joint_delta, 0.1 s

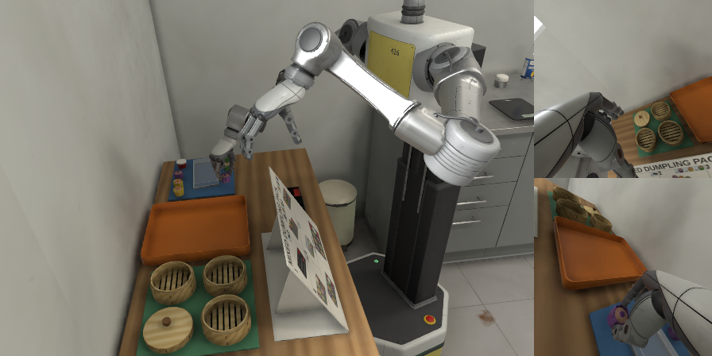R joints 19 53 -41 107 34 -50 29, 606 -302 921, 2 1 -100, 93 37 2, 18, tips 15 27 134, 17 75 135, 7 47 73, -11 44 65. L joints 62 64 -35 124 64 -98 63, 624 255 1330, 0 0 -100, -100 0 0, 104, tips 9 10 133, 25 -112 135, 7 -113 135, -11 -113 131. Torso joints 891. Base. Camera 921 1012 1769, -29 -79 -55, -92 38 -6

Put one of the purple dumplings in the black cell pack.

R504500501574481437537485t500511498i501490498m500500498r500501497 B500500500
